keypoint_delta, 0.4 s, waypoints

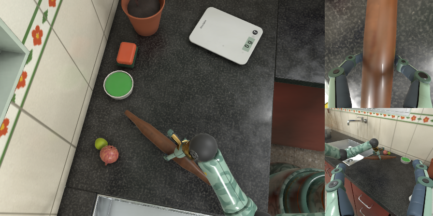R 449 553 354, -91 7 -41, -42 -17 89, 83, tips 0 -50 96, 0 49 97. L -2 828 183, -43 89 17, 66 19 72, 33, tips 0 22 96, 0 -22 96. Camera 1733, -3 93 35, 100 4 0

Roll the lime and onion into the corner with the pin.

R500500500500500500500500500 L568502492494496499502495536t500464478i500545458
